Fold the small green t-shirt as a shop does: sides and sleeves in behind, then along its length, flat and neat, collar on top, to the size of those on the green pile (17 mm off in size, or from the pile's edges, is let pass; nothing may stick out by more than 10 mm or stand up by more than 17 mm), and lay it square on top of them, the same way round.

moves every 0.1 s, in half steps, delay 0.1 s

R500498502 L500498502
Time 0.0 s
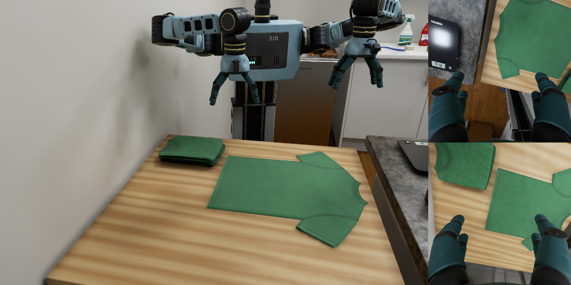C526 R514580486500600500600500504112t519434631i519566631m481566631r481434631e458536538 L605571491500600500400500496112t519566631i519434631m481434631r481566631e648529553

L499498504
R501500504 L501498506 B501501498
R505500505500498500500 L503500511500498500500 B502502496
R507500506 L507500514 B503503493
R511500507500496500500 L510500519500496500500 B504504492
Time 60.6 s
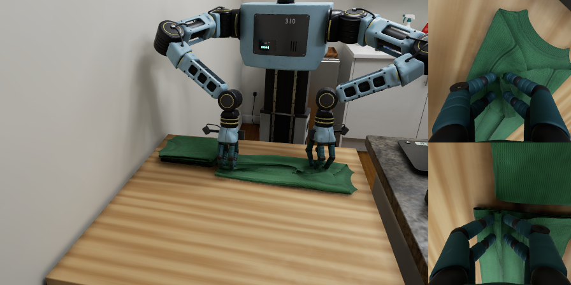C526 R509641495495598482527519595021t519481631i519518631m481518631r481482631e461543542 L585640491497599486522487403021t518520631i519482631m481482630r481518631e654550489

Rt500498500i500503500
Rr500499500
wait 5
R500496500504500499500 L499500506508500498500
R500492500508500498500 L498500511514502497500
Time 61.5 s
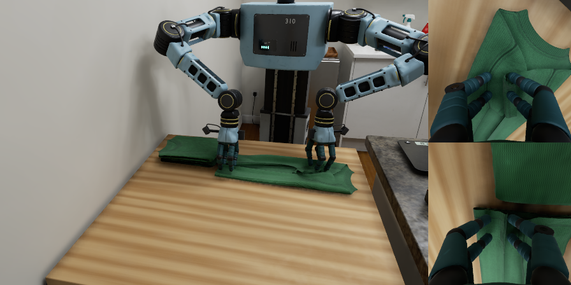C526 R509641495495598482527519595026t519479631i519521631m481521631r481479631e461543542 L585640491497599487522488403026t518522631i519479631m481479631r481520631e654550489

R500488500512500498500 L495498517518502496500
R500484500514500497500 L494498522518502496500
R500480498515500495500e507490493 L493498526516500497500
R502476498517500494500e507486493 L493498528513500495500
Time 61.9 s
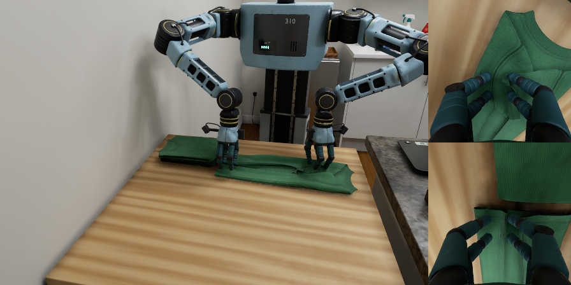C526 R509639494497599489527511596026t519479631i519521631m481521631r481479631e461542541 L585640494499600496521497402026t518522631i519479631m481479631r481521631e653550488

R505474497519494494500 L493498528
R509470496517488494500 L493496528506500499500
R513468495514478497500 L495494527
R519466494508470498500 L495488526
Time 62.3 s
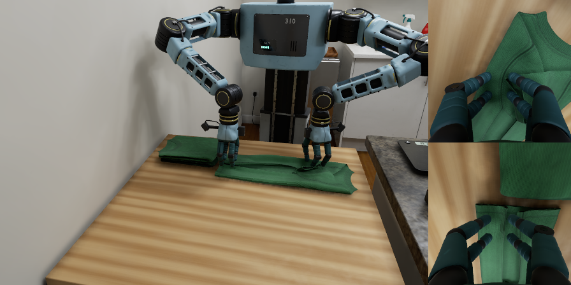C526 R510635494499600498524502597026t519479631i519521631m481521631r481479631e462540540 L584640498500600500521500402026t518522631i519479631m481479631r481521631e651550487

R525466495502464500500 L497478523500502500500
R531466494500460500500 L497468517500506500500
R538466494500458500500 L498456511500514500500
R540466494500456500500 L500450502500526500500
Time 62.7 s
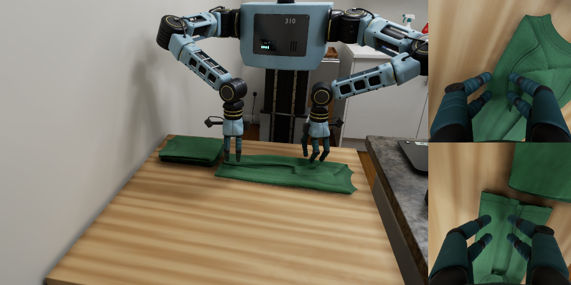C526 R514629492500600500501500600026t519479631i519521631m481521631r481479631e465538538 L583635501500600501518501402026t518522631i519479631m481479631r481521631e652549488

R542470496500456500500 L501446494500534500500
R542472498500456500500 L503446487500540500500
R543476499500458500500 L504450481500542500500
R539480500500462500500 L504456479500542500500
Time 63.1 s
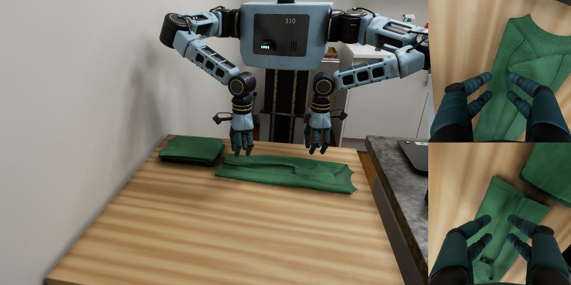C526 R521625492500600500477500597026t519479631i519521631m481521631r481479631e468536535 L584627499500600501498501400026t518522631i519479631m481479631r481521631e655545488

R527486501500472500500 L503470485500530500500e509478502
hold
hold
L498498502500502498500
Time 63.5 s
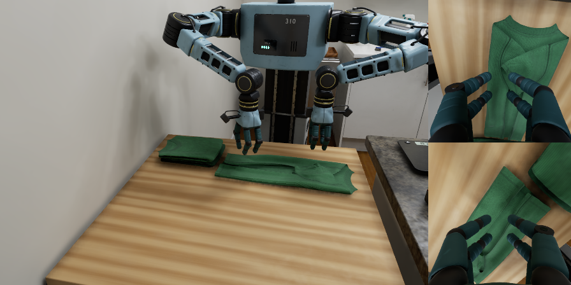C526 R525623491499600500466500594026t519479631i519521631m481521631r481479631e470536534 L584623497499600501485501401026t518522631i519479631m481479631r481521631e656542489

hold
hold
hold
B501500505
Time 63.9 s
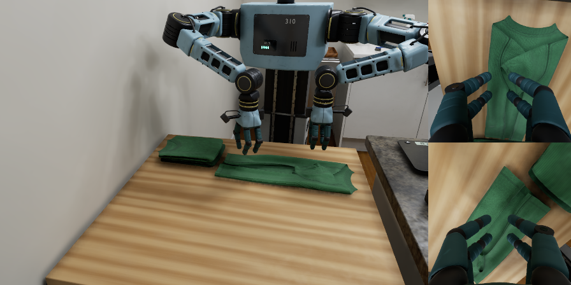C526 R525623491500600500465500594026t519479631i519521631m481521631r481479631e470536534 L584623497500600501484501401026t518522631i519479631m481479631r481521631e655542489

B503500518
R500500502 B505500536
L502500500 B508501552
B510501562
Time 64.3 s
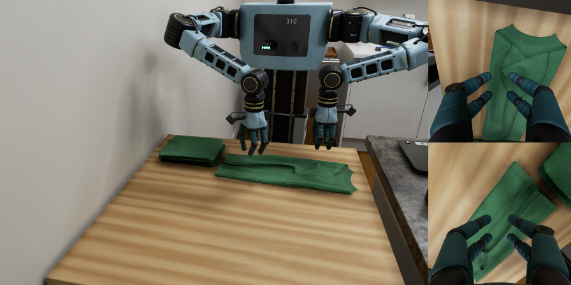C526 R532623486500600500457500590026t519479631i519521631m481521631r481479631e474536523 L591623497500600501493501400026t518522631i519479631m481479631r481521631e663542495

B510501563
B508500557
B506500544
B504500526
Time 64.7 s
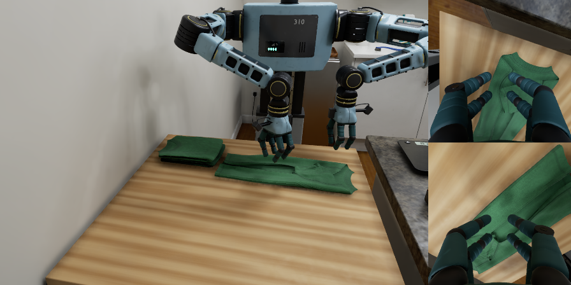C526 R548623478499600500443499582026t519479631i519521631m481521631r481479631e484536506 L604623498500600501510501400026t518522631i519479631m481479631r481521631e675542508

hold
hold
hold
hold
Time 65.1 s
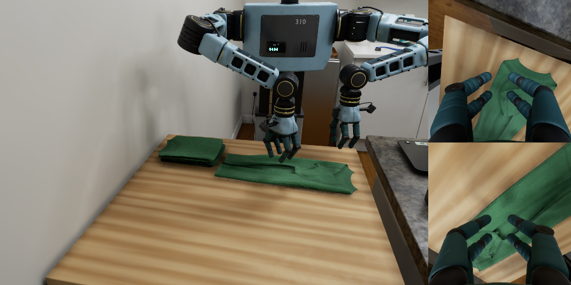C526 R549623477500600500442500581026t519479631i519521631m481521631r481479631e486536504 L605623498500600501511501401026t518522631i519479631m481479631r481521631e676542509

hold
R502500506500498500500t500497500i500503500m500503500r500497500 L498498496500508500500t500503500i500497500m500497500r500504500
R501500512 L499498490500514500500
R503498518500496500500m500503500 L497498484500522500500t500502500r500503500
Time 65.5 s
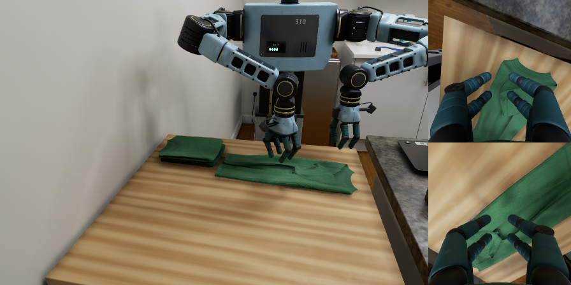C526 R550623478499600500441500581030t519477631i519523631m481522631r481477631e486536504 L605623498500600501508501400030t518524631i519477631m481477631r481523631e676542509

R505498520500496500500 L497498482500526500500
R507498520500494500500 L497500478500530500500
R507500522500494500500 L498498476500532500500
R509500523500492500500 L496498474498534500500
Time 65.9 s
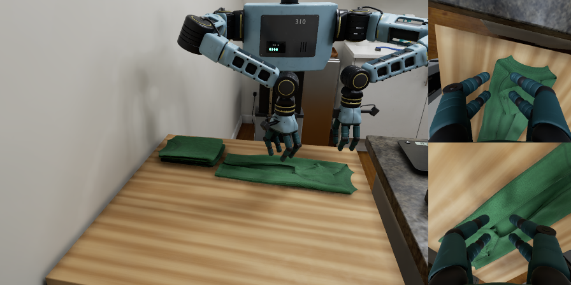C526 R551623481499600500439500579032t519476631i519524631m481524631r481476631e486536504 L605623494500600501493501400032t518524631i519476631m481476631r481524631e675542508

R508500525 L496498472498536500500
R510498527500492500500 L496498472498538500500
R510498525500492500500 L496498470500540500500
R512498525500492500500 L494498468500542500500
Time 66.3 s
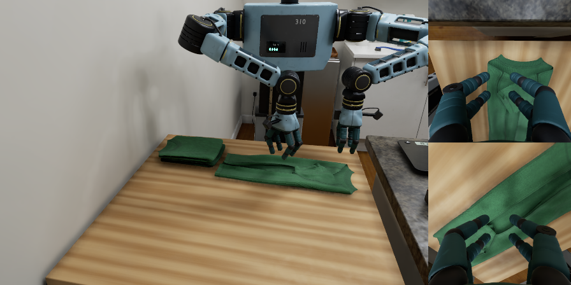C526 R552623484499600500436499577032t519476631i519524631m481524631r481476631e486535504 L605623489500600501472501404032t518524631i519476631m481476631r481524631e674541506

R515500523500492498500 L494498468500542500500
R515500523500492498500 L494498466498544500500
R517500521500490498500 L494498466498546500500e487488485
R517498519500490500500 L494500466498546500500
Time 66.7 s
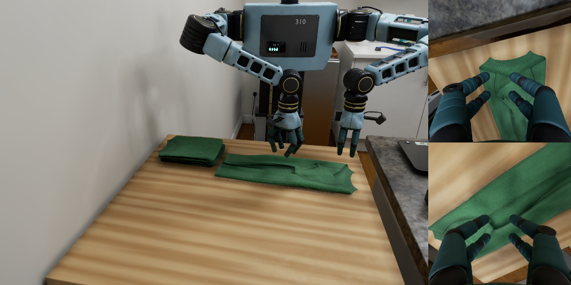C526 R555623488500600500432500574032t519476631i519524631m481524631r481476631e488535503 L604623483500600501450501413032t518524631i519476631m481476631r481524631e672540504

R519498517500490500500 L494500466500546500500
R519500515500492500500 L492498463500548500500
R521500515500492500500 L492498463500548500500
R521500513500492500500 L492498463498548500500
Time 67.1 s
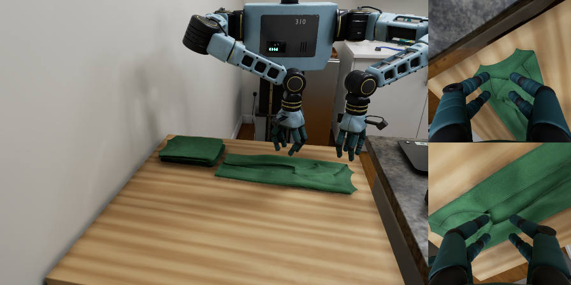C526 R558623490500600500429500570032t519476631i519524631m481524631r481476631e490536502 L603623477500600501429501430032t518524631i519476631m481476631r481524631e669539502

R523500514500490500500 L492500465498548500500
R523500514500490500500 L492502465498548500500
R525500514500490500500 L490502465500548500500
R525500512500490500500 L490504465500548500500
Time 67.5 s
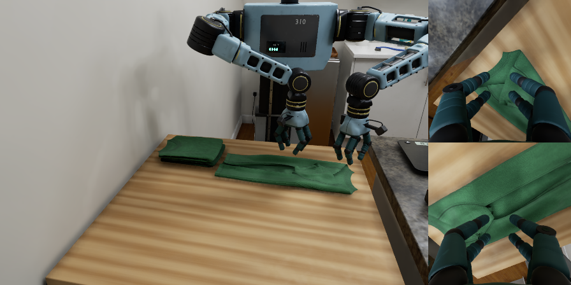C526 R562624492499600500425499566032t519476631i519524631m481524631r481476631e494536502 L602623471501600500413501451032t518524631i519476631m481476631r481524631e666539500

R525500512500490498500 L490504465500548502500
R525500510500492498500 L490506465500546502500
R525500510500492498500 L490506467500544500500
R525500510500492500500 L490508469498544500500
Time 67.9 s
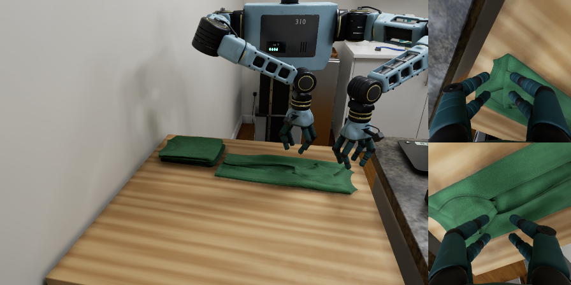C526 R567624493500600500422500562032t519476631i519524631m481524631r481476631e497537501 L601625465500600501403500475032t518524631i519476631m481476631r481524631e663540497

R525500510500492500500 L490508471498542500500e477496484
R526500508498492500500 L490508471498540500500e475500484
R524500508498492500500 L490506471498538500500
R524500506 L492508473498538500500
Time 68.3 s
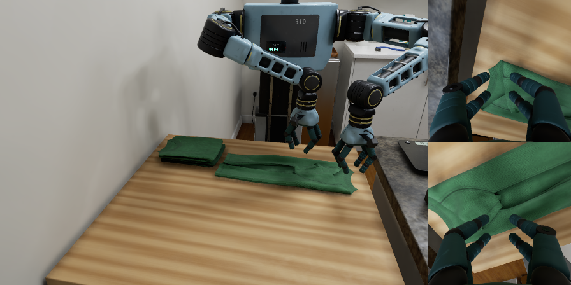C526 R570624494500600500419500559032t519476631i519524631m481524631r481476631e500538501 L599626461500600500400500495032t518524631i519476631m481476631r481524631e661540496

R522500505500494500500 L492508475500536500500
R522500505500494498500 L491508479500532500500
R520500505500494498500 L491506481500530500500
R518500503500494498500 L491506483498526500500
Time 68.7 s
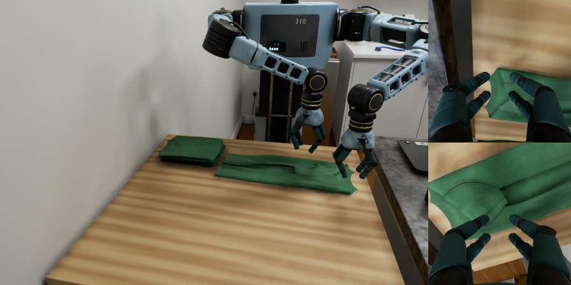C526 R575624494500600500417500556032t519476631i519524631m481524631r481476631e505539500 L598628456500600501401500516032t518524631i519476631m481476631r481524631e657541493

R516500503 L493504485498524500500
R512500503500496500500 L495502490
L496500494500510500500
hold
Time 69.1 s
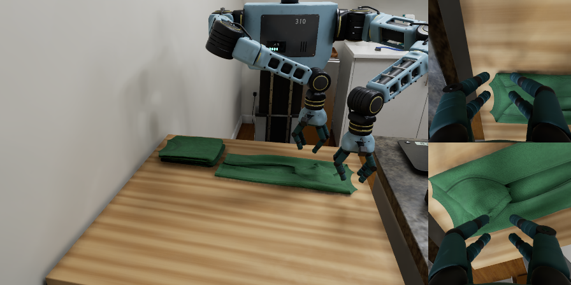C526 R577624494500600500416500554032t519476631i519524631m481524631r481476631e507539500 L597628454500600500404500527032t518524631i519476631m481476631r481524631e655541493

hold
hold
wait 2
L494498502 B500500503
L488498499500502500500 B500500506
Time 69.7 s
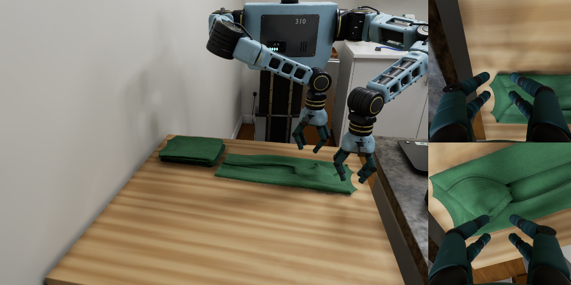C526 R577624494500600500416500554032t519476631i519524631m481524631r481476631e507539500 L597628454500600500404500528032t518524631i519476631m481476631r481524631e655541493

L482498499500504500500 B500499509
L476498496500506500500 B500499512
L470498496498506500500 B500499515
L466498495498508500500 B499499517
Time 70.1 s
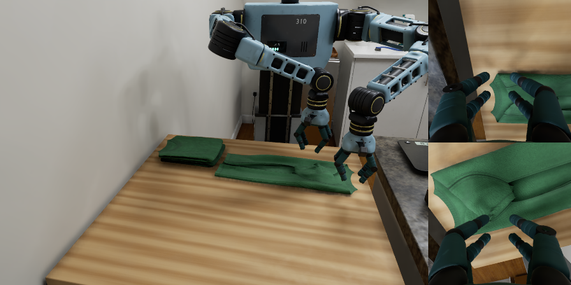C526 R579624495500600500414500551032t519476631i519524631m481524631r481476631e509539498 L598628454500600500404500527032t518524631i519476631m481476631r481524631e655542494

L463500492500510500500 B499499519
L459500491500510500500 B500499521
L455500490500510500500 B500498522
L451500489500512500500 B500498523
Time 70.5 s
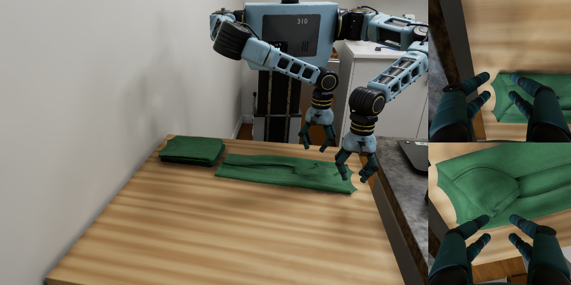C526 R584624496500600500412500547032t519476631i519524631m481524631r481476631e514539495 L599628454500600500404500526032t518524631i519476631m481476631r481524631e654543497

L449498490500512500500 B499498524
R497498504 L447496491498512502500 B500499524
L449496490498512502500 B500498524
L451498490498512502500 B500498523
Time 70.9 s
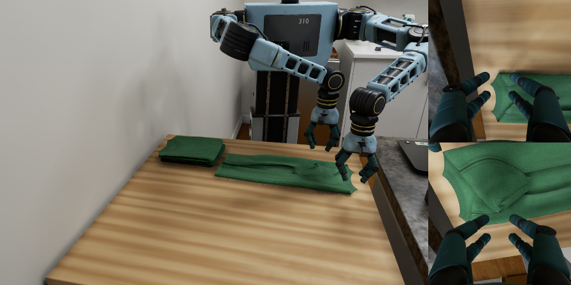C526 R588624497500600500409500540032t519476631i519524631m481524631r481476631e519539492 L599628454500600500403500526032t518524631i519476631m481476631r481524631e652544500

L453500489500512500500 B499498523
L455500491500510500500 B499499521
L459498491500510500500 B500499519
L463498492500508500500 B500499517
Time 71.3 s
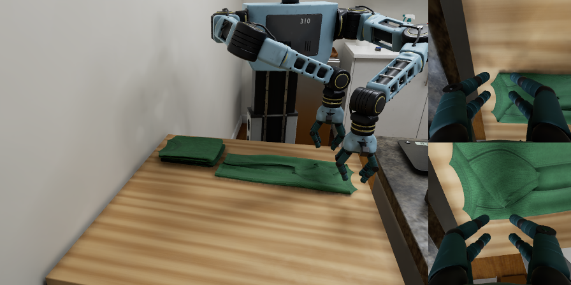C526 R593624499500600500406500535032t519476631i519524631m481524631r481476631e524539490 L599628454500600500403500526032t518524631i519476631m481476631r481524631e650545504

L469498493500508500500 B500499514
L473498494498506499500 B500499512
L478498497498506499500 B500500509
B500500506
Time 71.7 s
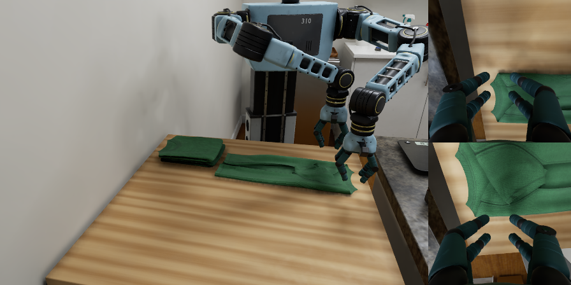C526 R596624500500600500405500531032t519476631i519524631m481524631r481476631e527539488 L598628454500600500404500526032t518524631i519476631m481476631r481524631e649546505

L491498501
hold
hold
hold
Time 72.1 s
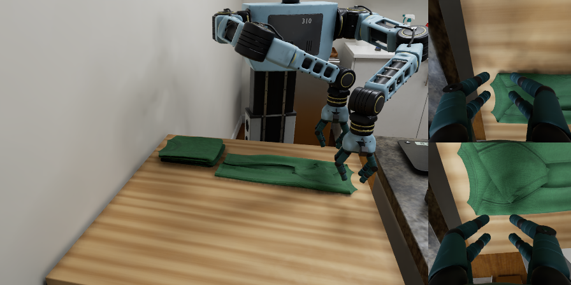C526 R596624500500600500405500530032t519476631i519524631m481524631r481476631e527539488 L598628454500600500404500527032t518524631i519476631m481476631r481524631e648546505

hold
hold
R508502501 L499502502
R520506498 L497508503
R531510496500498500500 L497514503
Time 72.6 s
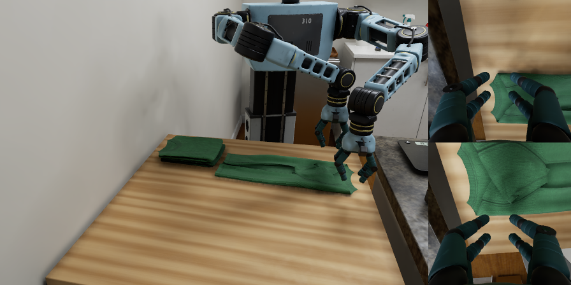C526 R597624500500600500405500530032t519476631i519524631m481524631r481476631e528540488 L598628454500600500404500527032t518524631i519476631m481476631r481524631e648546505

R538514494 L497518503
R540518495 L497520503
R537524496498498499500 L497520503
R535528497 L497520503
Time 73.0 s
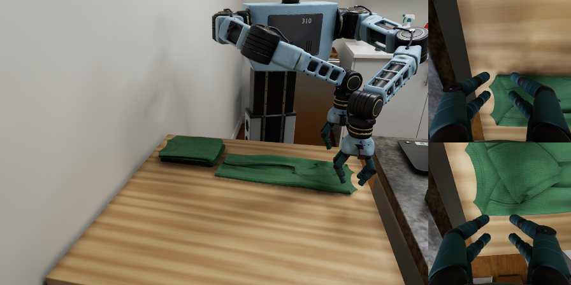C526 R602626499500600501404499529032t519476631i519524631m481524631r481476631e532542490 L597631454500600500404500527032t518524631i519476631m481476631r481524631e647547505

R530532498499498497500 L497520503
R526536498 L497522503
R522538499501498498500 L497520503
R517536499498498499500 L495518502
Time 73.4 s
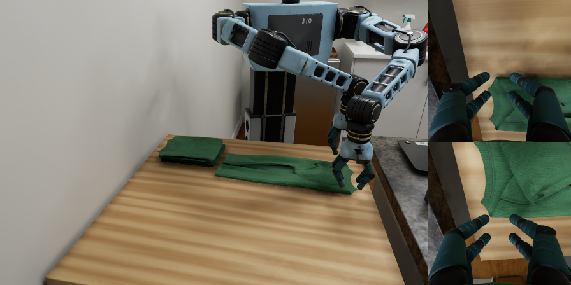C526 R608632498500600500404500528032t519476631i519524631m481524631r481476631e538547493 L597635454500600500404500527032t518524631i519476631m481476631r481524631e646550505

R512532502 L495514502
R506522502498498499500
R501512503
hold
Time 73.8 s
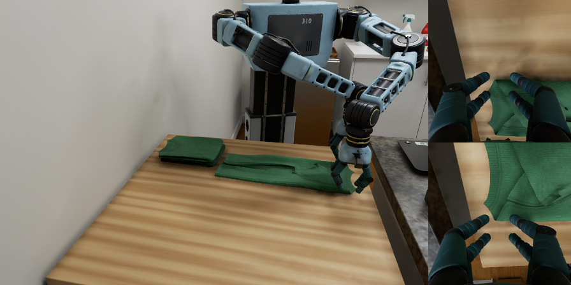C526 R610637498500600500404500528032t519476631i519524631m481524631r481476631e541550495 L597637454500600500404500527032t518524631i519476631m481476631r481524631e645551505

L499500502
hold
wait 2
R499504502 L499504502
R502510501 L499510502
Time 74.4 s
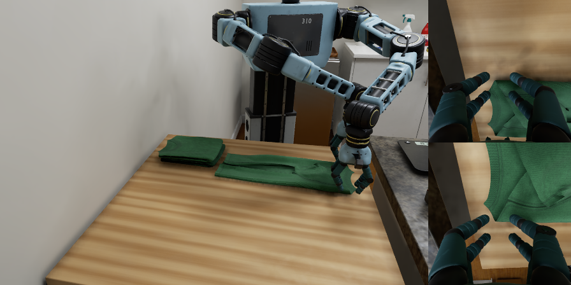C526 R610638498500600500404500527032t519476631i519524631m481524631r481476631e541550495 L597638454500600500404500527032t518524631i519476631m481476631r481524631e645551505

R504518501 L501516503
R506520500 L501520503
R506520500 L501520503
R504518499e503524510 L501518503500502500500
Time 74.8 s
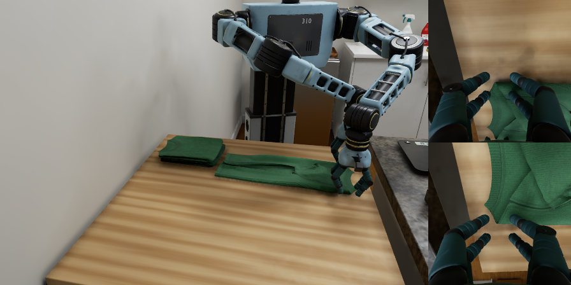C526 R611640498500600500404500527032t519476631i519524631m481524631r481476631e542552496 L597640454500600500404500527032t518524631i519476631m481476631r481524631e644552505

R502512501e502520507 L501512503
hold
hold
hold
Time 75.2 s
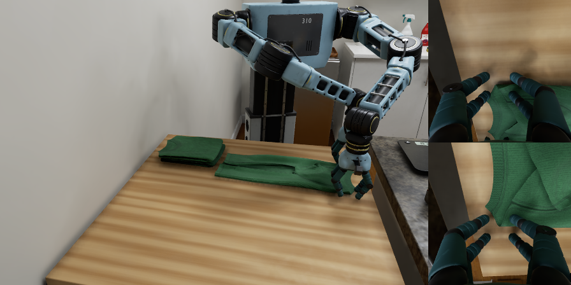C526 R612642498500600500404500527032t519476631i519524631m481524631r481476631e542555497 L598642454500600500404500528032t518524631i519476631m481476631r481524631e644554505

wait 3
L497500501
R497502501 L497502503
L497504503
L499504504
R499502502 L499504502
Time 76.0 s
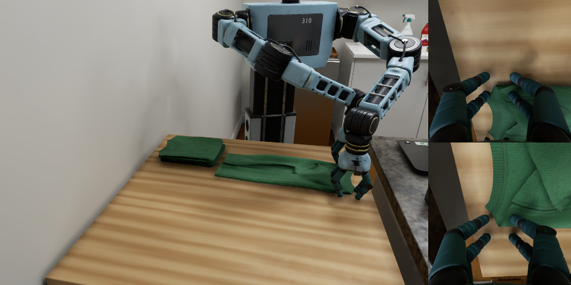C526 R612643498500600500404500527032t519476631i519524631m481524631r481476631e542555497 L597643454500600500404500528032t518524631i519476631m481476631r481524631e643554505

hold
R499502502
hold
R499504502
L499504502
Lr500501501
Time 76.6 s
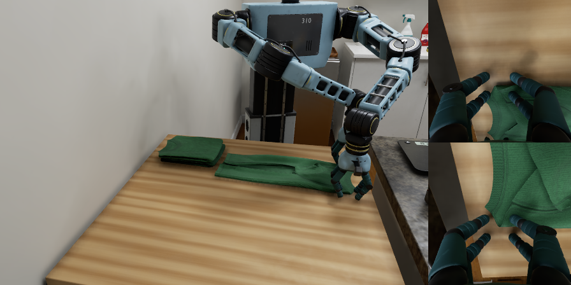C526 R612643498500600500404500527032t519476631i519524631m481524631r481476631e543555497 L597643454500600500404500528032t518524631i519476631m481476631r481523631e643554505

hold
Lr500502501
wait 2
R497502501
L497504503
R495502502t500501500m500499500r500502500 Lt500499500i500501500m500501500r500500501
R493502502t500505499i500494499m500493498r500507498 L494502504t500495499i500507499m500507499r500494499
R492504504t500504500i500497501m500496500r500504500 L492504504t500496500i500504500m500504500r500497500
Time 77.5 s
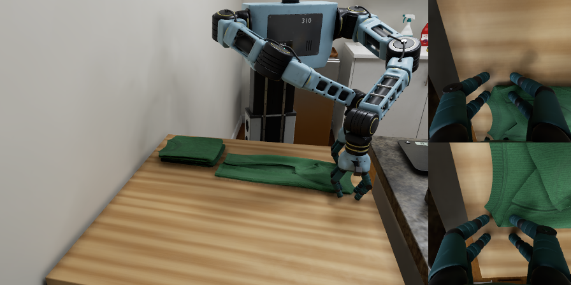C526 R611643498500600500404500527031t519476631i519523631m481524631r481476631e543555497 L597643454500600500404499528031t518524631i519476631m481476631r481523631e643554505

R492502504t500504499i500495499m500494499r500506498 L492504504t500496499i500506499m500506499r500494499
R492502504t500503501i500497501m500498501r500502501 L492502504t500497501i500502501m500502501r500497501
Rt500503499i500497499m500497499r500504499 L494502504t500497500i500505499m500505499r500496500
R493502502t500506498i500492498m500491497r500509497 L494502504t500497501i500502501m500502501r500498502
